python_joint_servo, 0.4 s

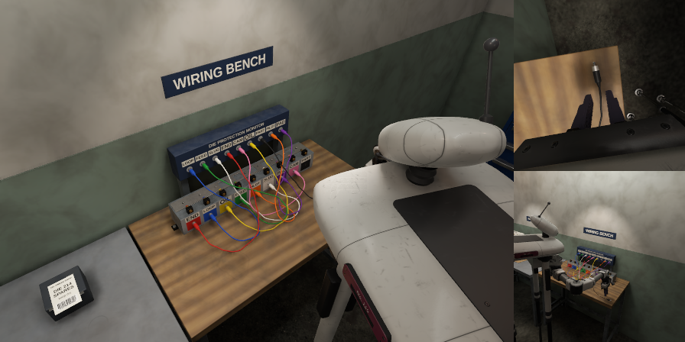R joints 94 92 -91 113 -98 87 84, 620 -307 923, 8 -15 -99, -90 -44 -1, 24. Torso joints 657. Base. Camera -212 439 1872, 73 -19 -65, -26 -97 -1
arm.servo_j([1.638, 1.608, -1.580, 1.980, -1.709, 1.524, 1.465])
arm.gripper.move(0.024)
torso.move(0.657)
base.move(0.000, 0.000, 0.000)

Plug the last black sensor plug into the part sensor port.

arm.servo_j([1.617, 1.571, -1.640, 1.903, -1.772, 1.478, 1.440])
